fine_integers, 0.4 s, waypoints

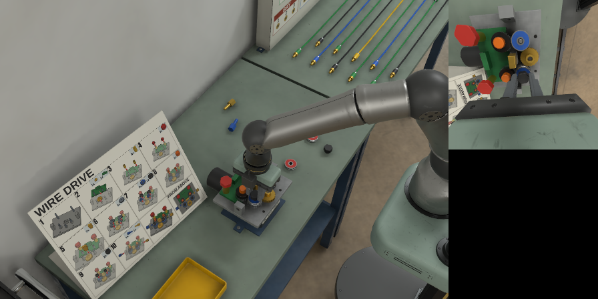R 422 335 139, 0 0 -100, -100 -1 0, 24. Base. Camera 43 991 1249, 37 -51 -78, -82 -58 -1
42176,33491,13946,-22351,22075,-3,2372,0,0,0

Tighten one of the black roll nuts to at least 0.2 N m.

42177,33491,13946,-22166,22261,-16,3866,4,26,1
